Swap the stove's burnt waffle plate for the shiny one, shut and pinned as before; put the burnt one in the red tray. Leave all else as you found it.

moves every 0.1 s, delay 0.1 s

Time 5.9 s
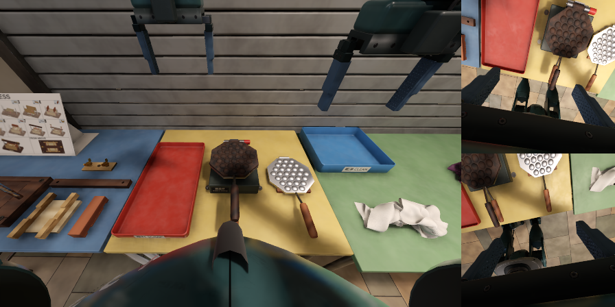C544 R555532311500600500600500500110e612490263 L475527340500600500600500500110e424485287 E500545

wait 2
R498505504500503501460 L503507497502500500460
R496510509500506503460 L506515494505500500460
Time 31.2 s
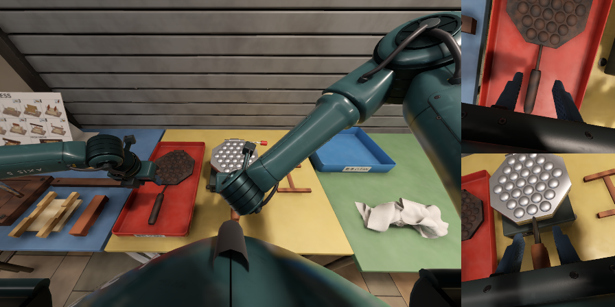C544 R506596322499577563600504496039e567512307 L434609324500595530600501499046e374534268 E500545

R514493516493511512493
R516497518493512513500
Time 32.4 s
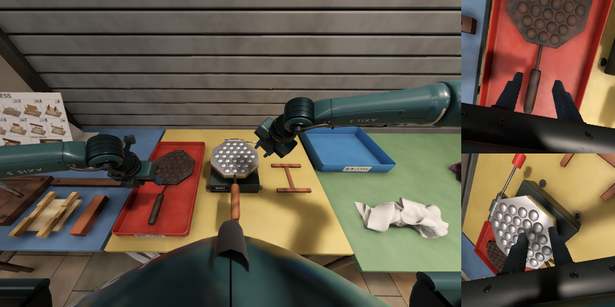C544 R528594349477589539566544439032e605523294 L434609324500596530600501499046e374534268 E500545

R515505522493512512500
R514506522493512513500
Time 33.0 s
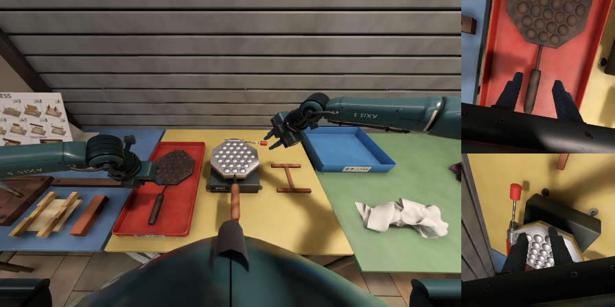C544 R537600365462587532533545417032e608533293 L434609324500596530600501499046e374534268 E500545

R512513523493512513500e498518503
R512514523493511512500
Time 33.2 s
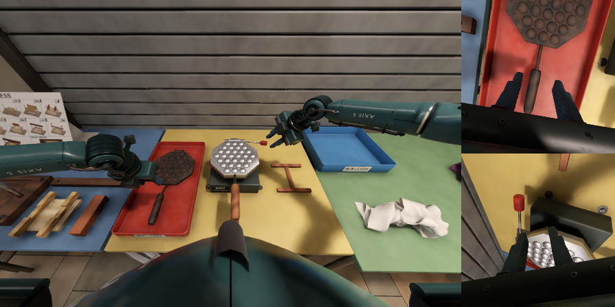C545 R540602370456584531520543412032e608536294 L434609324500596530600501499046e374534268 E500545

R511514524494511512500
R510514523494511512500
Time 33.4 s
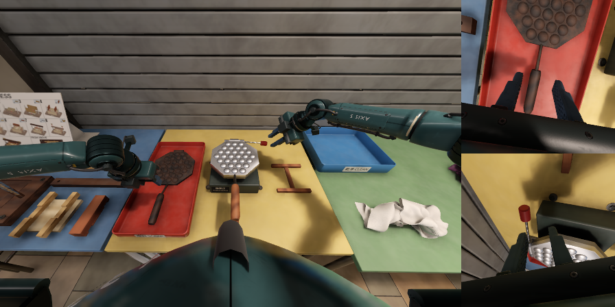C544 R542606375451582530509539409032e606541295 L434610324500595530600501499046e374535268 E500545

R508511517495509509500
R506507511497506506500
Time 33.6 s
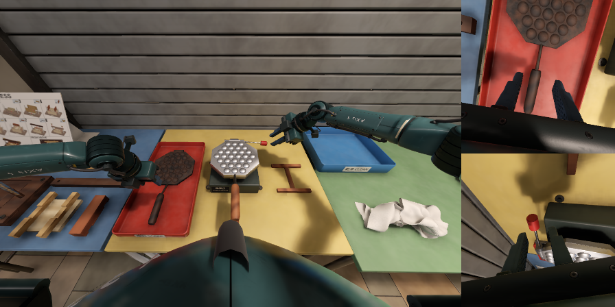C545 R544609379447579530499535407032e605545296 L434610324500596530600501499046e374534268 E500545

R503503506499503503500
hold
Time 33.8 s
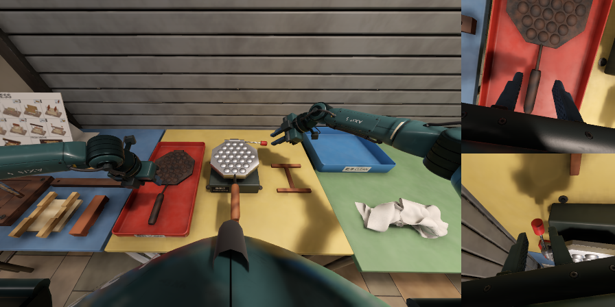C544 R545610381446578531496534406032e604547296 L434610324500596530600501499046e374535268 E500545

R500500500500500500500
hold
R499501501
R496506503500499501500
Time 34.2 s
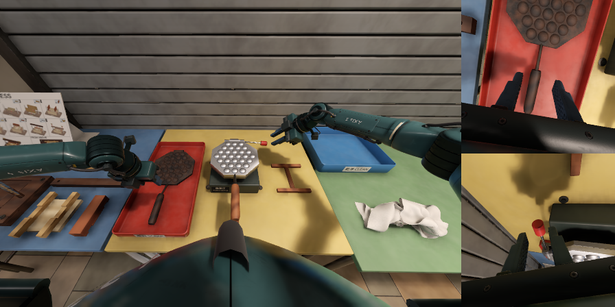C544 R545610381446578531496534406032e604547296 L434610324500596530600501499046e374534268 E500545

R492512506500499503500
R489518508500499503500
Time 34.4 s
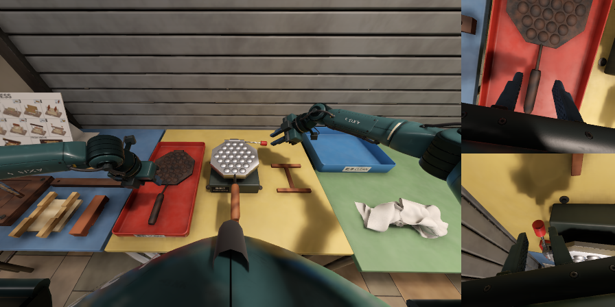C544 R544611382444577530496534406032e601549298 L434610324500595530600501499046e374534268 E500545

R487519508500499503500
R488517507
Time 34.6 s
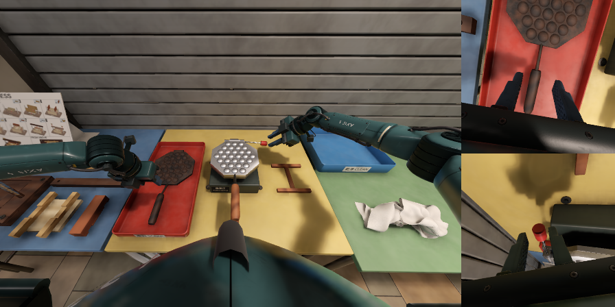C544 R541616383442576530496534406032e598553299 L434610324500596530600501499046e374534268 E500545

R491513505
R495506503
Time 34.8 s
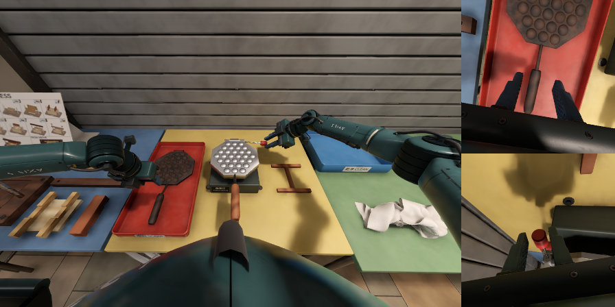C544 R539619385441575530496534406032e595555300 L434610324500596530600501499046e374534268 E500545

R498502501
hold
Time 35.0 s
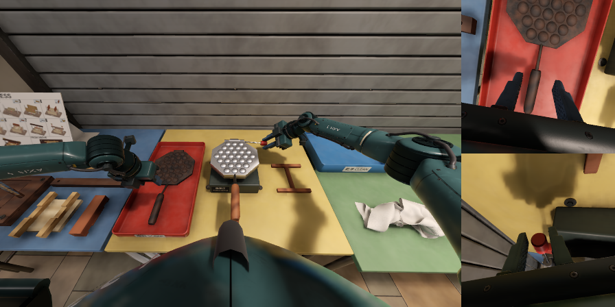C544 R538620385441575530496534406032e594555301 L434610324500596530600501499046e374534268 E500545

R500500500500500500468
hold
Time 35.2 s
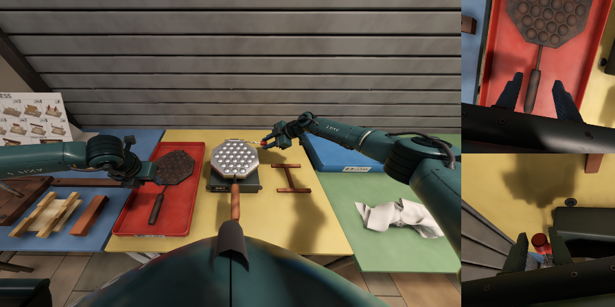C544 R538620385441575530496534406032e594556301 L434610324500596530600501499046e374534268 E500545

hold
hold
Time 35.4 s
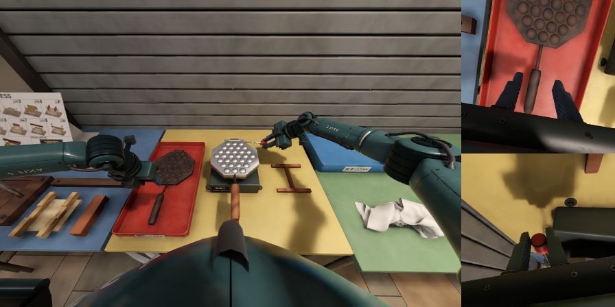C544 R538620385441575530496534406021e594556301 L434610324500596530600501499046e374535268 E500545

R500500500500500499500
R501498500500500497500
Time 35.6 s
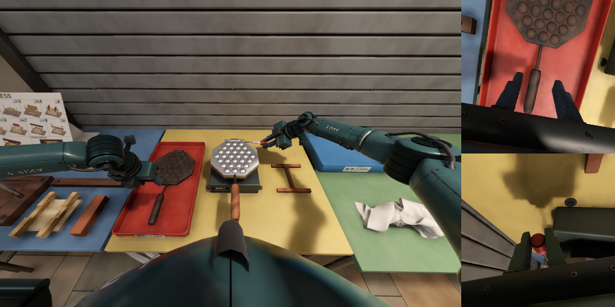C544 R538620385441575530496534406020e594555301 L434610324500596530600501499046e374535268 E500545

R501496500500501494500
R502494500500501491500
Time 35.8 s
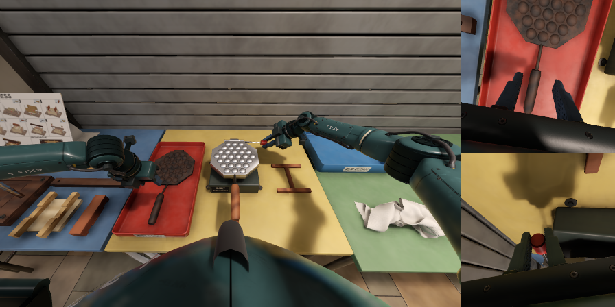C544 R538620385444577530497534406020e594553301 L434610324500596530600501499046e374535268 E500545

R502493500500501490500
R498496500500501494500
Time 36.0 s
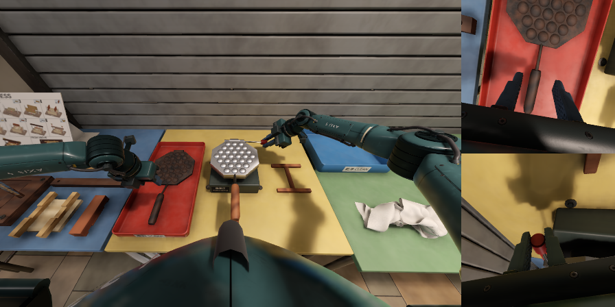C544 R538618385450581530499534406020e594550302 L434610324500596530600501499046e374534268 E500545

R494498500
R490500500
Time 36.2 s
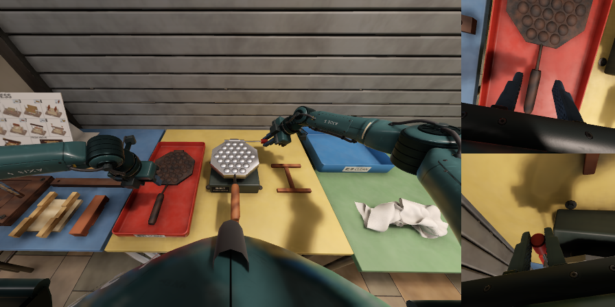C544 R538617385453583531499535406020e593549303 L434610324500595530600501499046e374535268 E500545

R486500500
R482500501500500499500
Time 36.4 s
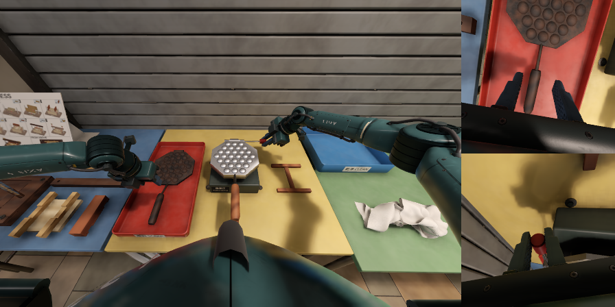C544 R535617385453583531499534406020e592549303 L434610324500596530600501499046e374535268 E500545

R478500501
R476500501
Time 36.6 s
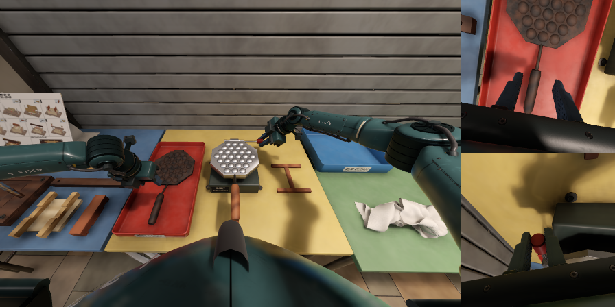C544 R531617385453583531500534406020e589548305 L434610324500596530600501499046e374534268 E500545

R477500501
R480500501
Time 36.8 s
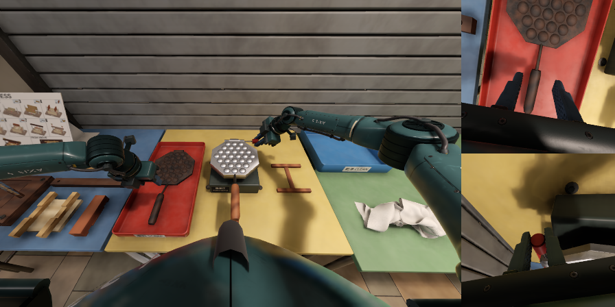C544 R526618385453583531499534406020e586548306 L434610324500596530600501499046e374535268 E500545

R482499501e489496504
R487499501e491496504
